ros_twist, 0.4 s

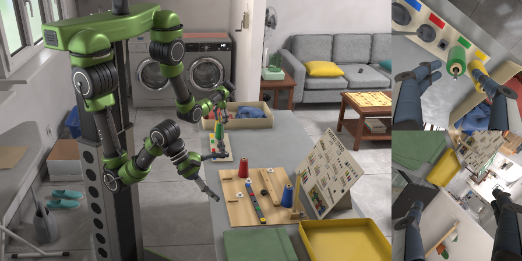R 540 -168 1231, 62 61 -50, -20 73 65, 126, tips 0 -75 146, 12 74 147, -12 74 147. L 90 743 958, 2 0 -100, -88 48 -2, 57, tips 0 38 146, 12 -36 147, -12 -36 146. Base. Camera 1007 -1124 1932, -45 77 -45, 87 50 0

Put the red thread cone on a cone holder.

right_twist: {linear: {x: 0.000, y: 0.000, z: 0.000}, angular: {x: 0.00, y: 0.00, z: 0.00}}
right_gripper: {position: 0.126}
right_thumb: {thumb_x: 0.000, thumb_y: 0.000, thumb_z: 0.000}
right_index: {index_x: 0.000, index_y: 0.000, index_z: 0.000}
right_middle: {middle_x: 0.000, middle_y: 0.000, middle_z: 0.000}
left_twist: {linear: {x: 0.091, y: -0.086, z: 0.117}, angular: {x: 0.01, y: 0.00, z: -0.13}}
left_gripper: {position: 0.058}
left_thumb: {thumb_x: 0.000, thumb_y: 0.000, thumb_z: 0.000}
left_index: {index_x: 0.000, index_y: 0.000, index_z: 0.000}
left_middle: {middle_x: 0.000, middle_y: 0.000, middle_z: 0.000}
cmd_vel: {linear: {x: 0.000, y: 0.000}, angular: {z: 0.000}}
